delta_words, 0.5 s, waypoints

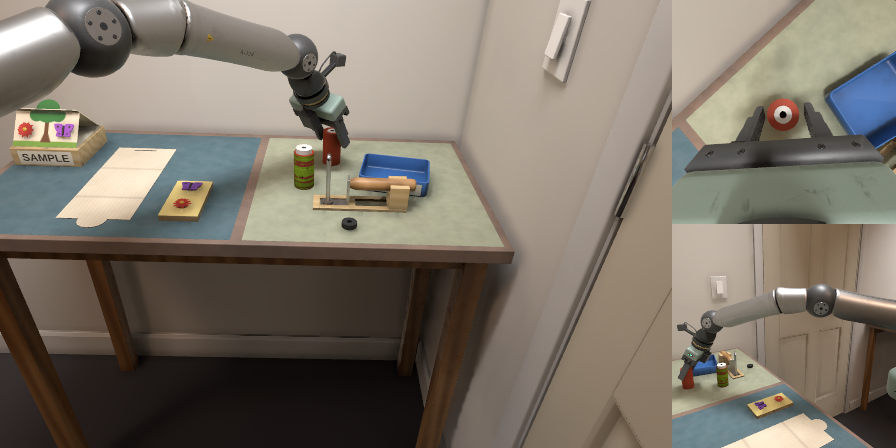R 7 406 964, 31 86 41, 79 0 -61, 56. Base. Camera 466, 2 55 84, 100 -4 0

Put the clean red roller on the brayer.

R up 7 close 27 B500500500
